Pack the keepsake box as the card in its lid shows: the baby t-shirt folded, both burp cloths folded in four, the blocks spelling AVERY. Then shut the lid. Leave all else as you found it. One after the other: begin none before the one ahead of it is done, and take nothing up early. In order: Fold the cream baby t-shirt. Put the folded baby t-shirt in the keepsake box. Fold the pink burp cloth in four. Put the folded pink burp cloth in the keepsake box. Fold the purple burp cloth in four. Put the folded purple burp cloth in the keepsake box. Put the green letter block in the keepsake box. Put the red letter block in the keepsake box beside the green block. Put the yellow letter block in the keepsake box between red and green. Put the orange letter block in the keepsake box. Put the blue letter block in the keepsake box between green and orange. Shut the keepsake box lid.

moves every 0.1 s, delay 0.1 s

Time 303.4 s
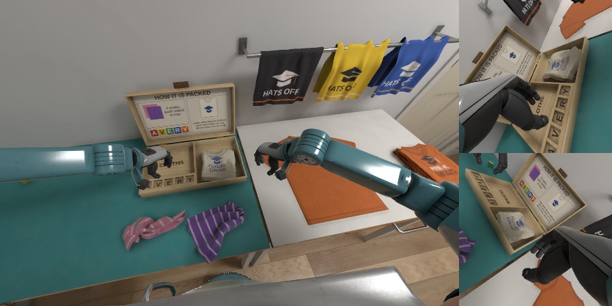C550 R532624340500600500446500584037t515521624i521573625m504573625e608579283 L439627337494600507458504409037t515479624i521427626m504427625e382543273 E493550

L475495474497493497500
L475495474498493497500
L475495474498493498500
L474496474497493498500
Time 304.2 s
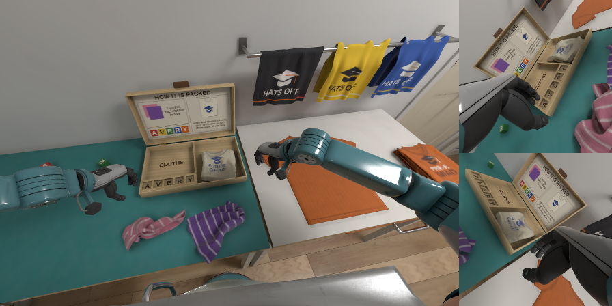C550 R532624340500600500446500584037t515521624i521573625m504573625e608579283 L419623316500600500476500403037t515479624i521427626m504427625e369541246 E493550

L501501501500500500500
hold
hold
hold
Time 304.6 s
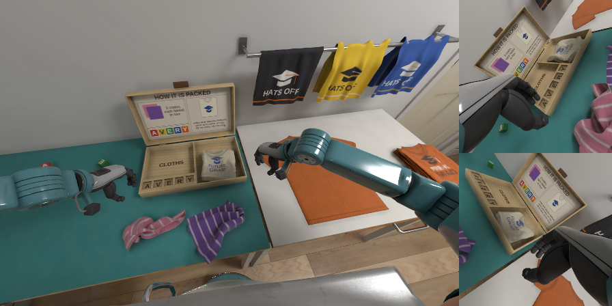C550 R532624340500600500446500584037t515521624i521573625m504573625e608579283 L419623316500600500476500403037t515479624i521427626m504427625e368541245 E493550

B499506501
B498517502
B497529504
B495540505
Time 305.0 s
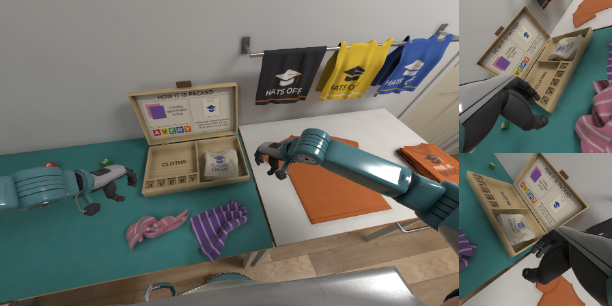C550 R531624340499600500446500584037t515521624i521573625m504573625e609579283 L419623316500600500476500403037t515479624i521427626m504427625e369541246 E493550

B494548506
B493555508
B492560509
B492562508
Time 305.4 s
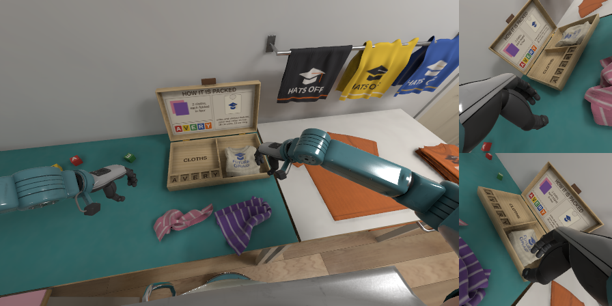C550 R532624340500600500446500584037t515521624i521573625m504573625e611579283 L419623316500600500476500403037t515479624i521427626m504427625e371541247 E493550

B492562508
B493559508
B493554508
B494548507
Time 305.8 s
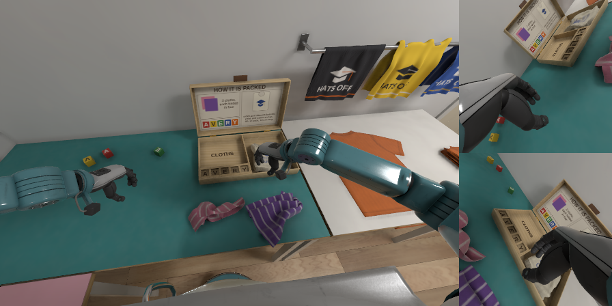C550 R532624340500600500446500584037t515521624i521573625m504573625e612579283 L420623316500600500476500403037t515479624i521427626m504427625e372541247 E493550

B495540505
L501499500 B496529504
B498518502
hold
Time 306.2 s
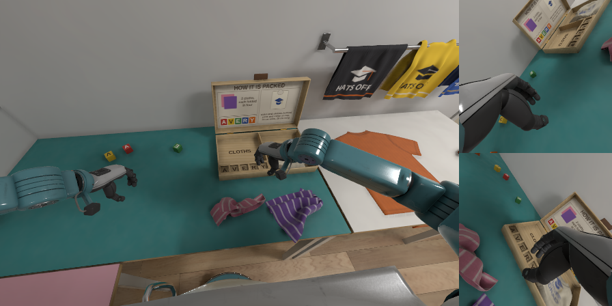C550 R532624340500600500446500584037t515521624i521573625m504573625e610579283 L420623316501600500476500403037t515479624i521427626m504427625e370541246 E493550

hold
hold
hold
hold
